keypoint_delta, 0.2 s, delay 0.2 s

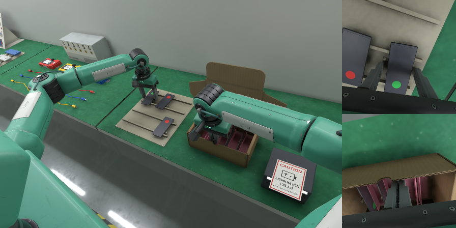R 62 592 462, 7 99 12, -85 0 52, 3. L -205 627 789, 0 100 0, -90 0 43, 61. Base. Camera 1449, -11 69 71, 99 16 0

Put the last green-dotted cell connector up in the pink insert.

R506503511493501478485501483 L500500500501499499501499500 B500500500
